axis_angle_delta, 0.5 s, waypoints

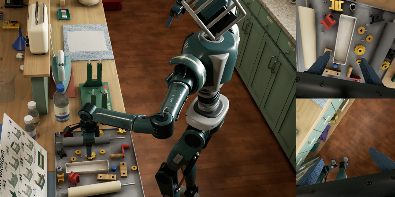R 356 -288 1193, 26 1 -96, 0 -100 -1, 110. L 278 601 1003, 1 -1 -100, 63 -77 1, 72. Base. Camera -415 1521 2286, 33 -68 -65, -86 -50 9

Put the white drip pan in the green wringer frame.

right position: 0.0 0.0 0.0
left position: -0.2 1.0 -1.0; rotation: 0.39 0.03 0.92 1.2
base: 0.0 0.0 0.0
